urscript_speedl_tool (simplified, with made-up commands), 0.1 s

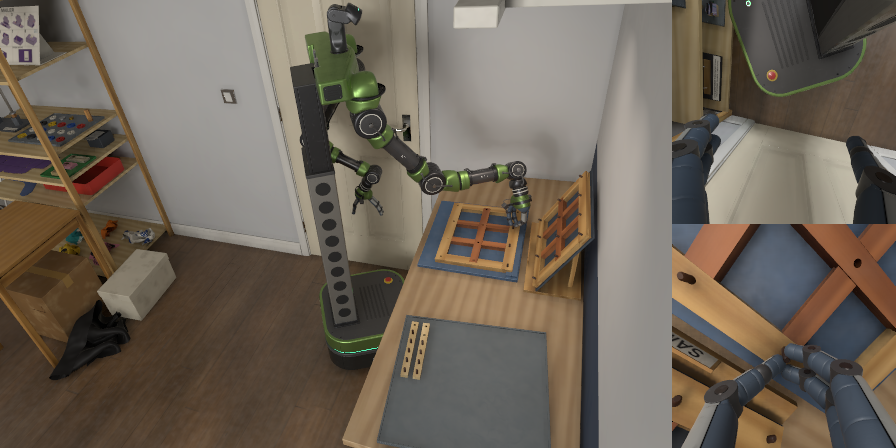R 577 1362 1676, -9 99 7, -39 -10 91, 0, tips 0 -7 145, 12 9 147, -12 4 145. L -39 1521 2088, 7 100 -2, -96 7 27, 126, tips 0 75 145, 12 -74 147, -12 -74 147. Base. Camera 2205, -8 60 80, 99 13 0

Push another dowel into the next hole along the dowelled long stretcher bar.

right: speedl(in_tool([-0.002, 0.000, 0.034, 0.00, 0.00, 0.00]), a=5)
right: rq_move(255)
right: set_thumb([0.000, 0.000, 0.000])
right: set_index([0.000, 0.000, 0.000])
right: set_middle([0.000, 0.000, 0.000])
left: speedl(in_tool([0.000, 0.000, 0.000, 0.00, 0.00, 0.00]), a=5)
left: rq_move(0)
left: set_thumb([0.000, 0.000, 0.000])
left: set_index([0.000, 0.000, 0.000])
left: set_middle([0.000, 0.000, 0.000])
set_base([0.000, 0.000, 0.00])
